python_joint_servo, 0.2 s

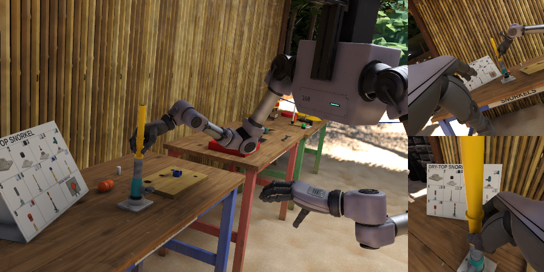R joints 4 22 112 9 -63 66, 560 -366 214, 47 40 -79, 71 -70 6, 13, tips 17 35 123, 22 62 125, 5 64 124, -12 43 55, -28 40 51. L joints -13 32 101 -72 57 108, 391 181 202, 17 -64 -75, -52 59 -62, 96, tips 15 12 123, 26 -105 124, 5 -106 125, -16 -106 122, -40 -102 103. Torso joints 489. Base. Camera 1113 832 587, -55 -80 -22, -83 54 11
right.servo_j([0.069, 0.381, 1.959, 0.165, -1.096, 1.152])
right.gripper.move(0.013)
right.move_thumb(0.017, 0.035, 0.123)
right.move_index(0.022, 0.062, 0.125)
right.move_middle(0.005, 0.064, 0.124)
right.move_ring(-0.012, 0.043, 0.055)
right.move_little(-0.028, 0.040, 0.051)
left.servo_j([-0.221, 0.563, 1.768, -1.254, 0.991, 1.891])
left.gripper.move(0.096)
left.move_thumb(0.015, 0.012, 0.123)
left.move_index(0.026, -0.105, 0.124)
left.move_middle(0.005, -0.106, 0.125)
left.move_ring(-0.016, -0.106, 0.122)
left.move_little(-0.040, -0.102, 0.103)
torso.move(0.489)
base.move(0.000, 0.000, 0.000)

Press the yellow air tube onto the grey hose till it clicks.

right.servo_j([0.079, 0.383, 1.957, 0.173, -1.107, 1.154])
right.gripper.move(0.000)
right.move_thumb(0.019, 0.062, 0.111)
right.move_index(0.021, 0.048, 0.120)
right.move_middle(0.005, 0.048, 0.118)
right.move_ring(-0.012, 0.043, 0.056)
right.move_little(-0.028, 0.040, 0.050)
left.servo_j([-0.221, 0.564, 1.769, -1.253, 0.990, 1.893])
